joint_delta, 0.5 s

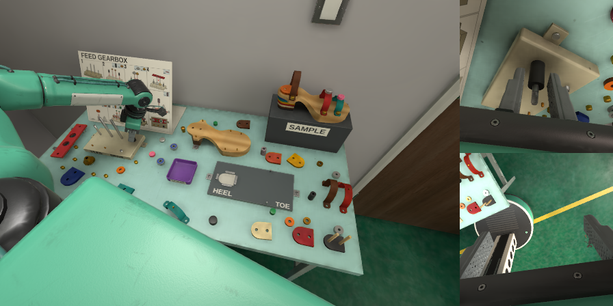R joints 148 61 -121 97 -62 108 -146, 496 -412 522, 0 0 -100, 0 -100 0, 110. L joints 89 76 -120 92 73 -80 -34, 447 638 49, -24 34 -91, -82 -57 0, 28. Torso joints 678. Base. Head 27 52. Camera 122 35 662, 55 28 -79, 46 -89 0

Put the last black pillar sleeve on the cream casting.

R499500500500499499500500 L536476510559543426622518 B500500500 E500500
